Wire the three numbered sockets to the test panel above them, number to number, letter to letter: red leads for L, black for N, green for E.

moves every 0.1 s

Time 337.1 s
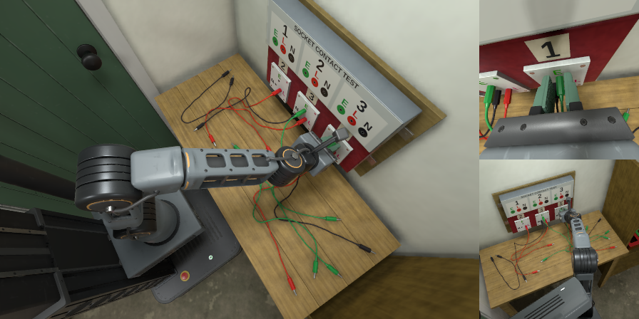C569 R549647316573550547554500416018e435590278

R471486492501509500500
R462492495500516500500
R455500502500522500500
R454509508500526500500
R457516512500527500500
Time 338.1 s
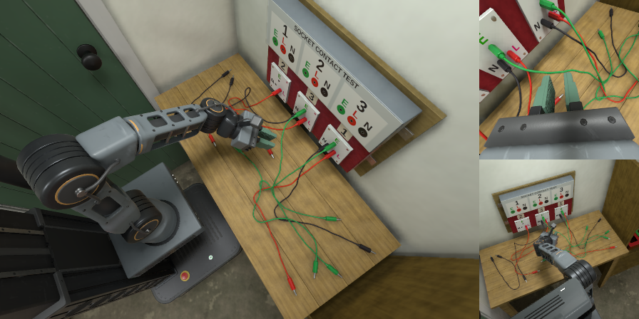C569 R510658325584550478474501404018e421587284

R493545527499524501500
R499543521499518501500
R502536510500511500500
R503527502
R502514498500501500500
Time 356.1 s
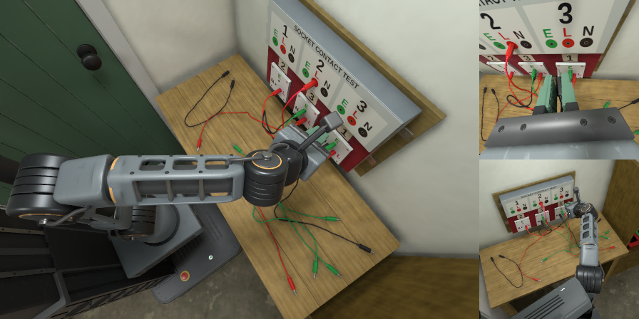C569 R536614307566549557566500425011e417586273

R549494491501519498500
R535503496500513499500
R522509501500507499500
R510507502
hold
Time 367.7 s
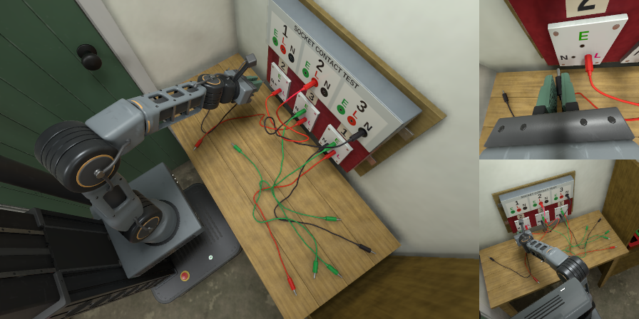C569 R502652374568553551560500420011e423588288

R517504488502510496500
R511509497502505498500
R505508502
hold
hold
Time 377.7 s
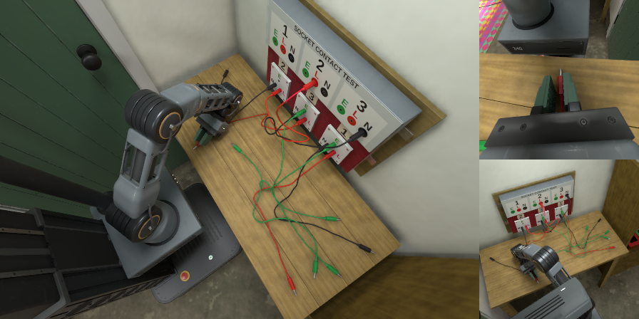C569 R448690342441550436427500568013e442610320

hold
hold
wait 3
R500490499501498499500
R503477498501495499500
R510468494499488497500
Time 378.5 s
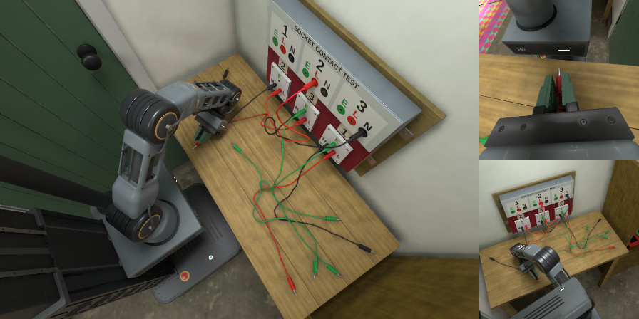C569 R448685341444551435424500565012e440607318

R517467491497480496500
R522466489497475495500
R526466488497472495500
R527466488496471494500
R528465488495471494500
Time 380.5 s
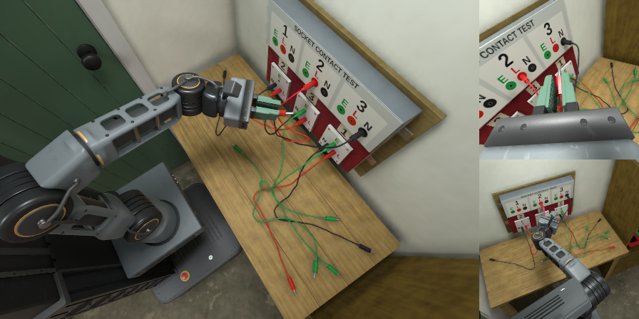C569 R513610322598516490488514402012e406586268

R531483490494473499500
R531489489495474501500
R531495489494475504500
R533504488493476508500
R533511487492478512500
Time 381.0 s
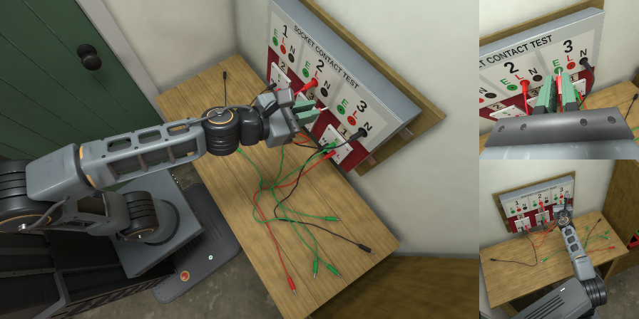C569 R531606317591522534534503406012e406586271

R531516489492482514500
R527520491492486514500
R520521496494491510500
R513518500497496506500
R506510501
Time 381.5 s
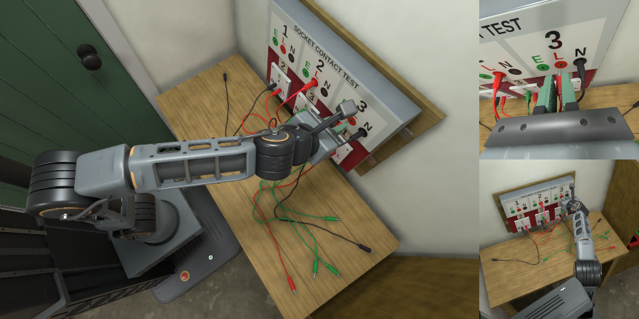C569 R544616313575544549554501416012e423586275

hold
R500500500500500500500
hold
hold
R501500500
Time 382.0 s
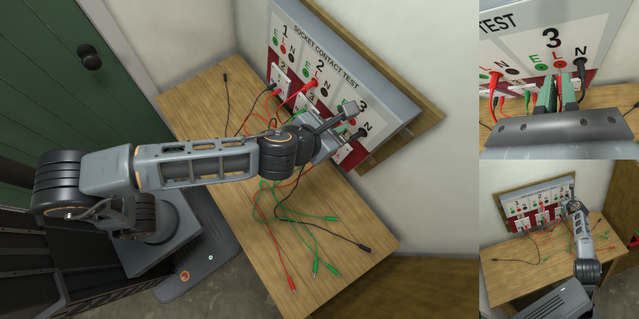C569 R544617314575545549555501416012e424587275

R503500500499499501500
R504500501498498502500
R505499502
R505499502
R505500503
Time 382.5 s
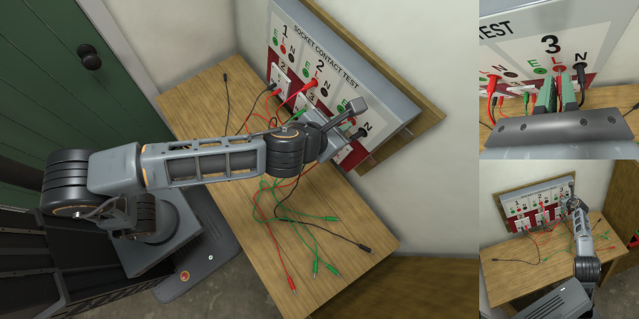C569 R547617314573547549556500417012e426587276

R504500503
R505500503
R505500503
R506500504
R507500504
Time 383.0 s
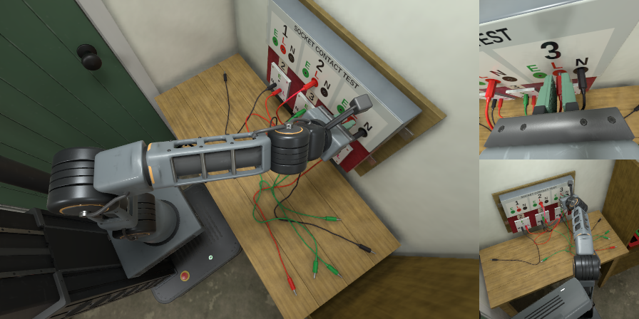C569 R549617316573548549556500417012e429588276

R507499505
R508499505501500499500
R509499506
R511499507
R511499507501500497500
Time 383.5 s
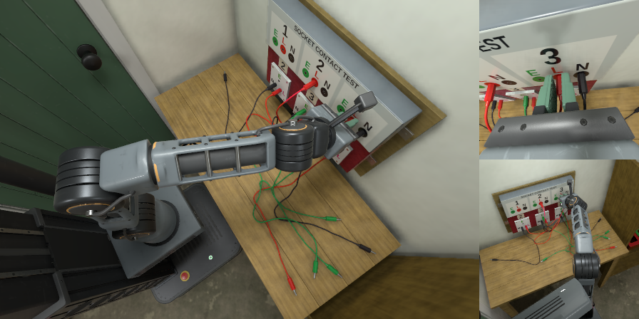C569 R550617316572548549556500417012e431588277

R511499507502500497500
R514498508
R516498510502500497500
R502501502500500499500
hold
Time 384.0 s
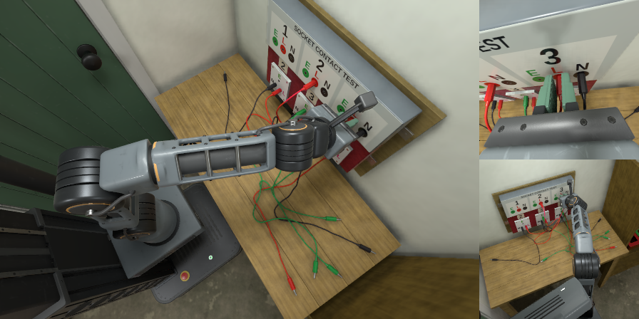C569 R550617316572548549556500417012e431588277

hold
hold
hold
hold
R501500500500500500500
hold
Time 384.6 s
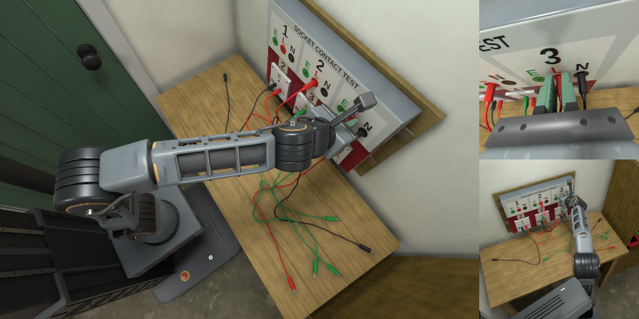C569 R550617316573548549556500417012e430588277

hold
hold
R500500500
hold
hold
hold
R500500500500500500510
R500500500500500500507
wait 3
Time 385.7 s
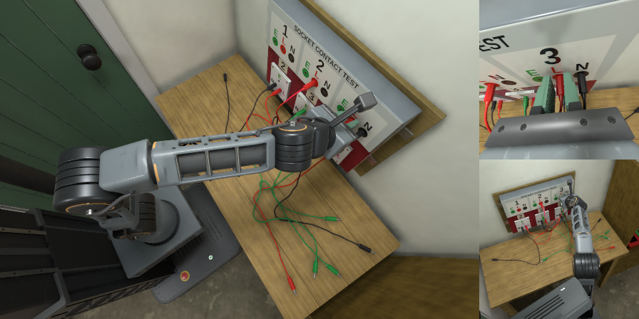C569 R550617316573548549556500417019e430588277

hold
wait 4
R500500500501500499500
hold
hold
R498499500
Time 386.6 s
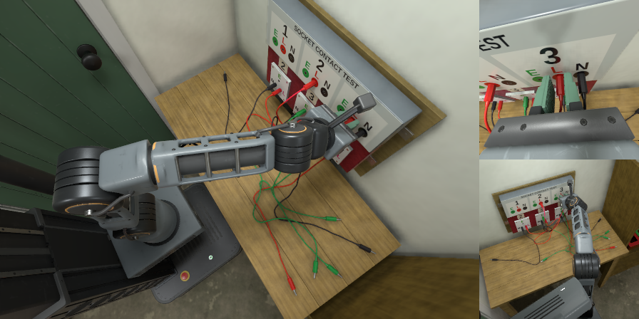C569 R550617316573547550556501417018e430588277

R491495499
R480491500500500499500
R465493506501498499500
R453499516501497499500
R447506527502496499500
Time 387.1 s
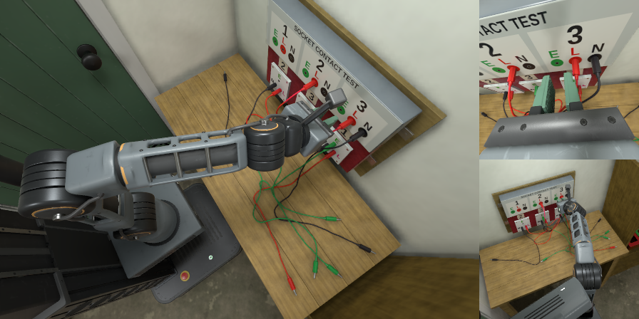C569 R535614319573545552558500418018e417586274

R447511535502495499500
R451517542502495499500
R455522546502495499500
R460527549501495499500
R464529550501495499500
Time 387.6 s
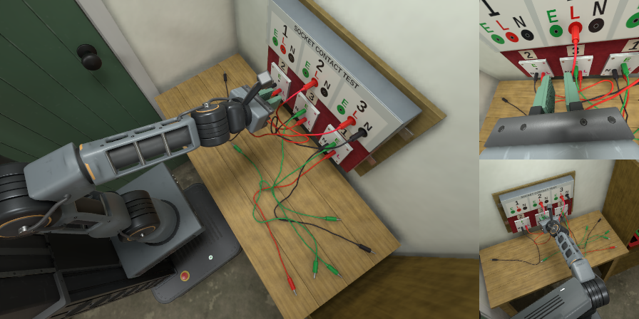C569 R509624341569541559565502424018e403586268

R468531552500496500500
R469532554500496501500
R471532554499496501500
R473531554499497501500
R473532555499498502500
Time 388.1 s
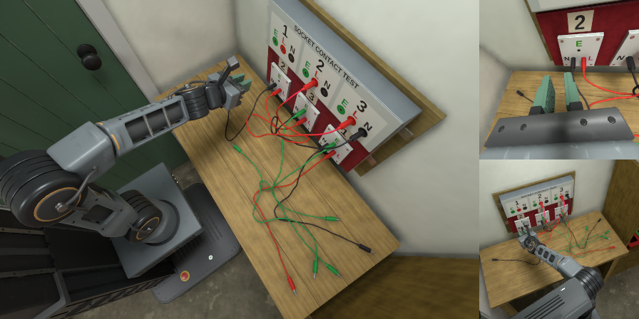C569 R491642370565542563569502428018e413586276

R474532555498498502500
R475533555498498501500
R476534554498498501500
R476536554498498502500
R477537553498498502500
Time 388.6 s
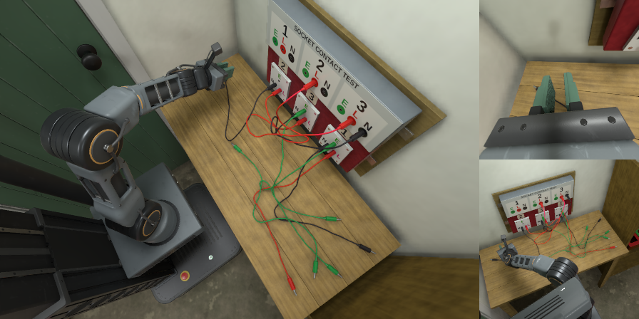C569 R477660399562547563571500430018e421591300

R481537548498498501500
R486536540498498501500
R493533528499499501500
R499528516
R501516507
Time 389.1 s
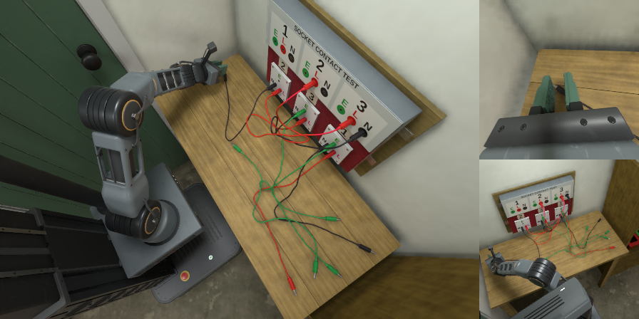C569 R470679417560550563573500431018e423602320

hold
hold
hold
hold
R501497501497496502500
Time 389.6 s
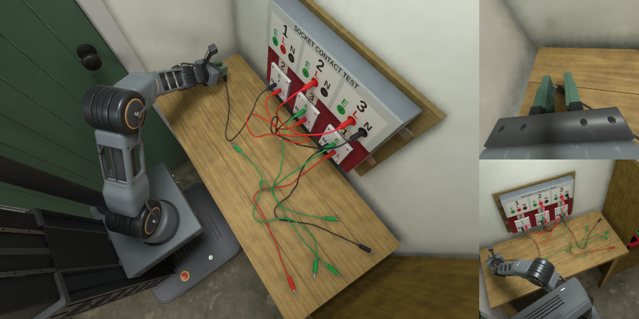C569 R470680417559550563573499432018e423603321

R502495502495491503500
R503493502493486504500
R503494501492481505500
R503493501495477505500
R503496499497476504500
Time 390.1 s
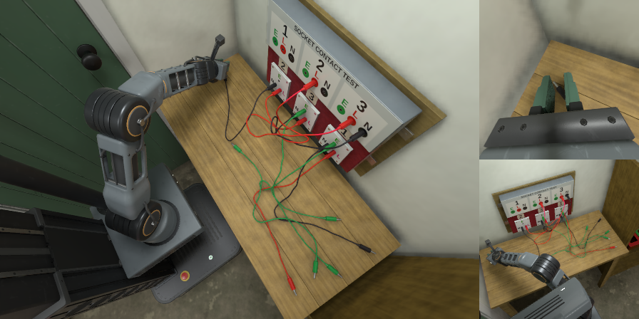C569 R471676418532561572592499460018e428601316

R502500496499478503500
R501501496503480501500
R500502496505481500500
R500505494507480500500
R500506492508480499500
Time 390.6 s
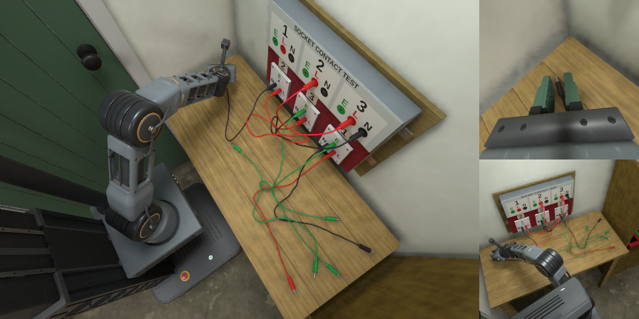C569 R472678415501556583600502497018e435601314

R500506494508484499500
R499505496506489499500
hold
hold
hold
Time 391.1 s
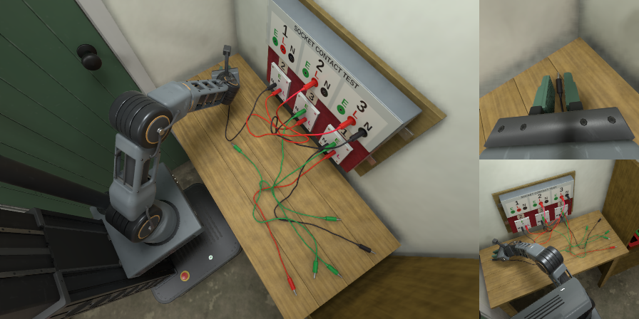C569 R472679414491550586599500510018e439603315

R497507505500500500503
R494514509
R495520508
R497520504
R499517501
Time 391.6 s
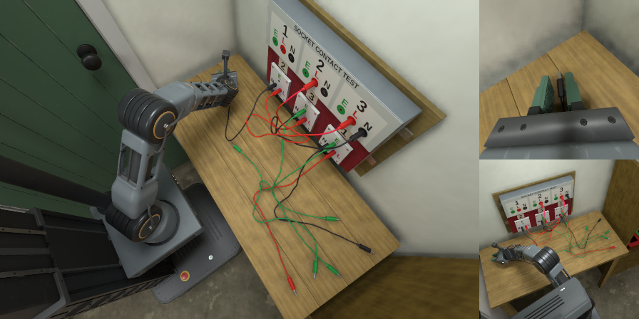C569 R470688417491550586599500511021e440607319

R500512500
R500506499
hold
R500503500499501500500
hold
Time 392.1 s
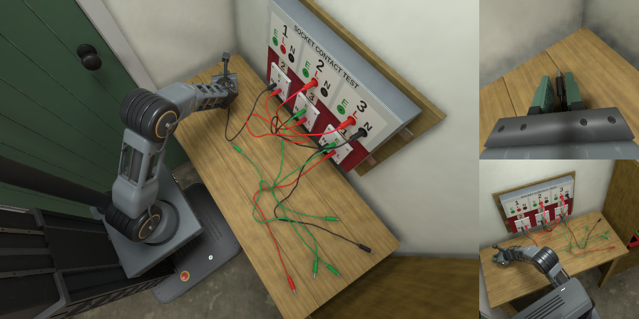C569 R470690417492550586600500510021e440608320

hold
R500503500499500500478
hold
hold
hold
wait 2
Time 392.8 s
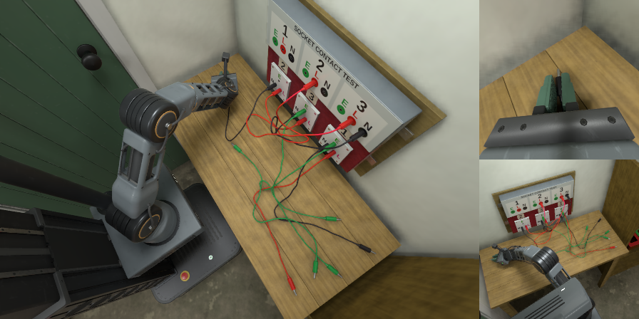C569 R470690417492550586600500510011e440608320

hold
R500503500
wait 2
R501491499
R503477496499502501500
R510462486500505501500
R517455476500508501500
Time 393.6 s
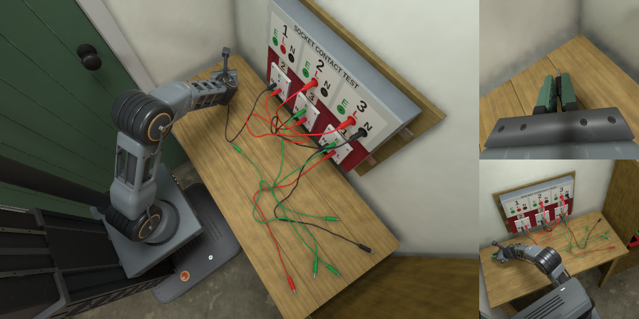C569 R472681414494550586600501506011e438603315

R522452469499511501500
R525451464499513501500
R526451461499514501500
R527452459500515500500
R528453458501516500500
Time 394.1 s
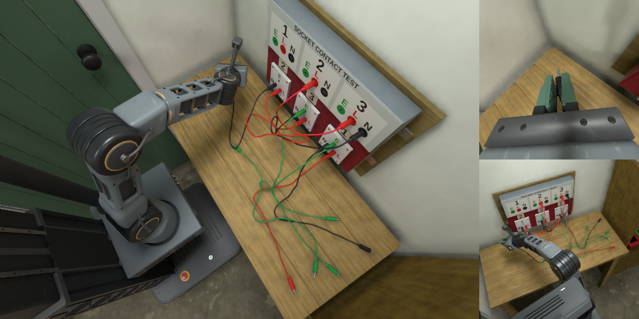C569 R486654394515551585598502482011e429591294

R529454457501516500500
R530455456501516500500
R530456454501516500500
R530457454501517500500
R531457454501518500500
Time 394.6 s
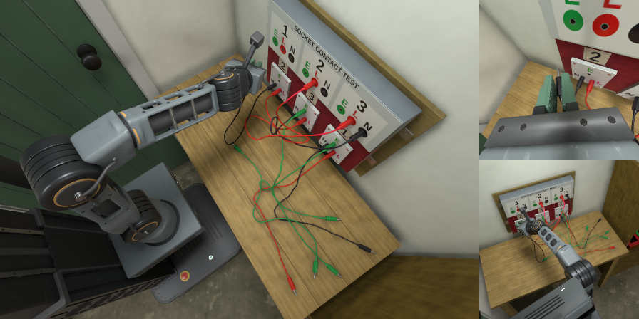C569 R502630370539549578588503453011e419586279

R532458452501518500500
R533462451501518500500
R535466448501520500500
R536474448500521501500
R535491453500519502500
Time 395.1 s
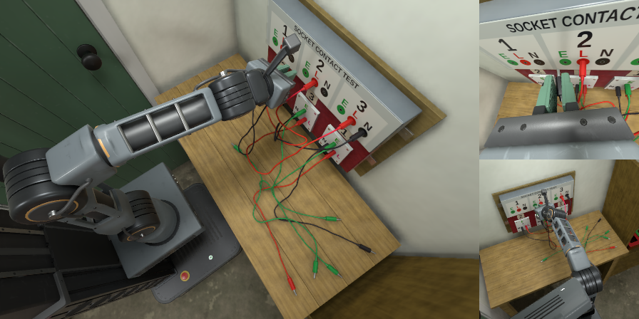C569 R521610343564548560567505426011e414586275

R533508462499517502500
R525517478499511501500
R515518493499505501500
R507512499
R502504500500501500500
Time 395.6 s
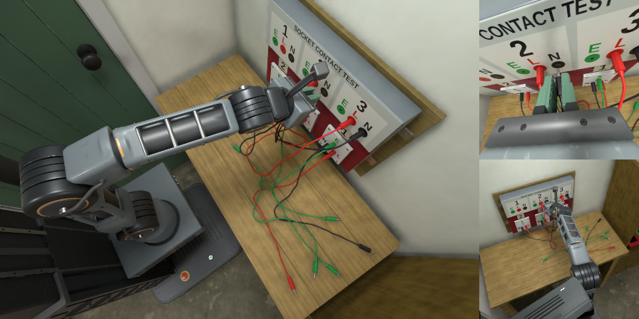C569 R532616333572551548553506415011e418586276

R500501500
hold
hold
hold
hold
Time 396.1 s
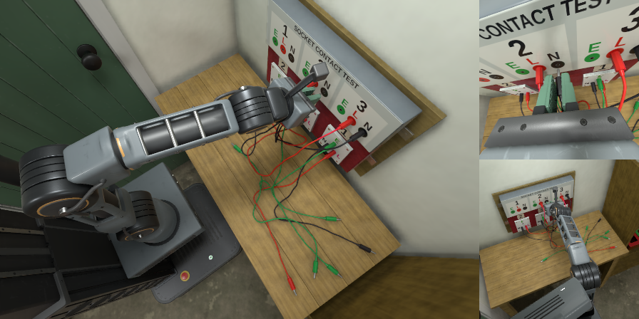C569 R532616333572550548552506415011e418586276

hold
hold
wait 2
R502500501
R504500502
R505500503
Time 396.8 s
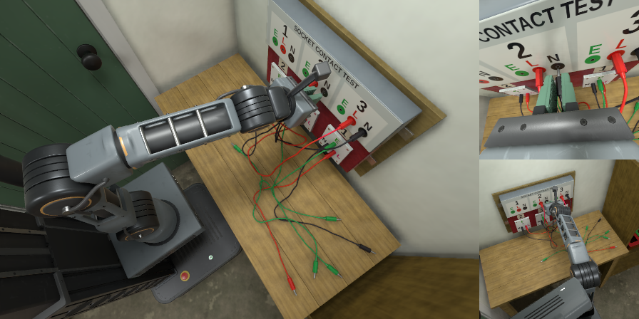C569 R533616334572551548552506415011e419586277

R505500503
R505500503
R505500503
R504499503
R505499503
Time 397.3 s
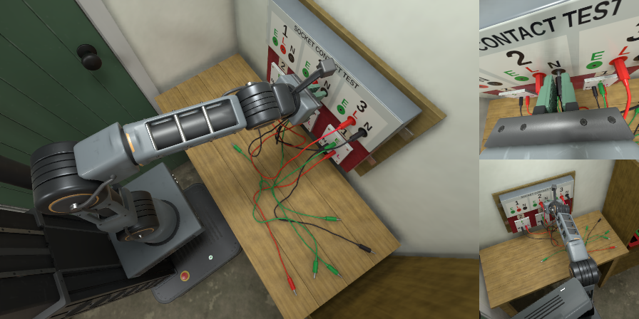C569 R536616335572551547552506415011e422586278

R506499504
R506499504
R506499504501500498500
R507499504
R508499505
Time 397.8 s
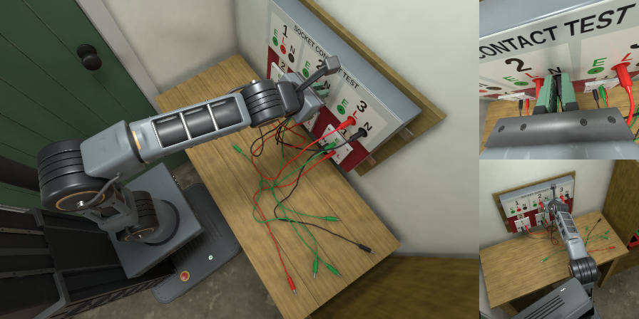C569 R538616337572551548552506415011e424587279

R508498505
R510498506501500498500
R512498507
R514498508502501496500
R502501501500500499500
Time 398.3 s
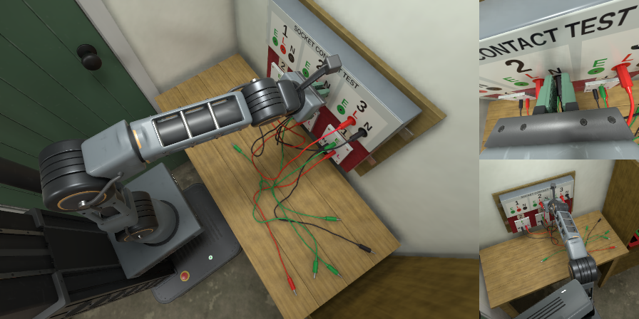C569 R538616337572552547552505415011e425587280

R502500502501500499500
hold
R503500502
hold
hold
R501500500500500500500
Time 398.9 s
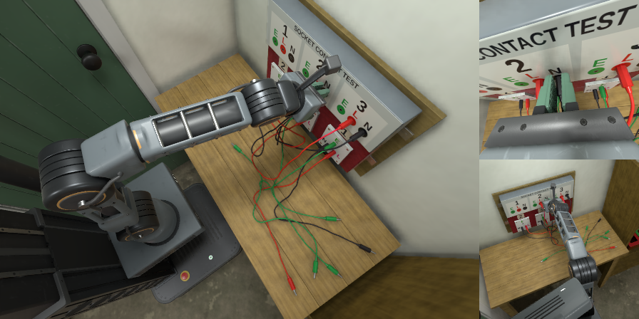C569 R538616337572551547552506415011e425587279

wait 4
R500500500
hold
hold
R500500500500500500510
R500500500500500500507
hold
hold
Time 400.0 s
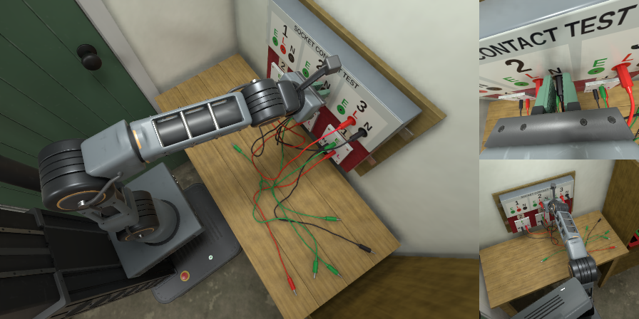C569 R538616337572551547552506415019e424587279

hold
hold
hold
hold
R494495493501501498500
R487491483502503497500
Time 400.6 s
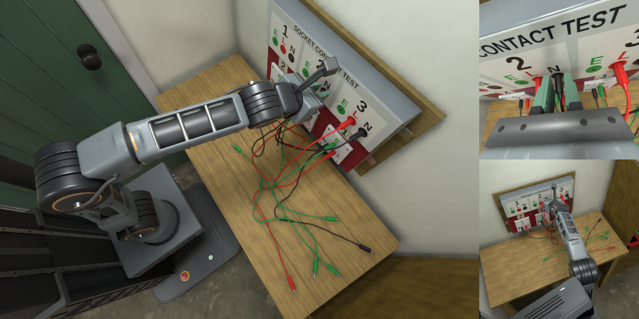C569 R536615335573549547551506414018e423587278

R482496468505507496500
R482505456507511496500
R486511450507515495500
R490515451506516495500
R494519450507518496500
